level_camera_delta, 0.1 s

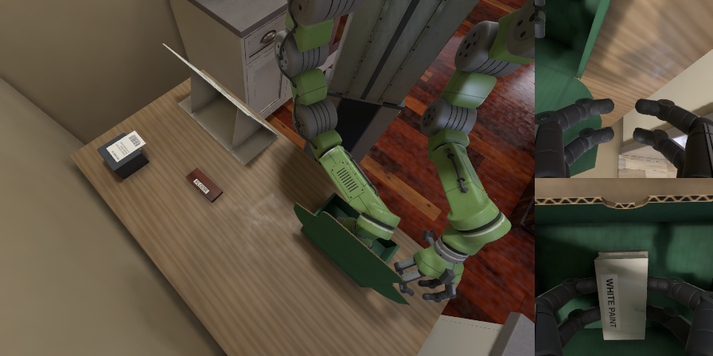R 271 804 140, 0 100 0, 72 0 -69, 44, tips 18 -31 132, 18 29 130, -18 29 130, -18 -31 130. L 391 673 -10, -13 85 -51, 97 0 -26, 22, tips 19 19 130, 18 -18 130, -18 -19 131, -18 19 130. Base. Camera 1625, 2 91 41, 100 -2 0

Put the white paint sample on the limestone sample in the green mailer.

R500498500500500500486t500503499i500496499m500495499r500505499 L500500500500500500499i500501500m500500500r500499499 B500500500
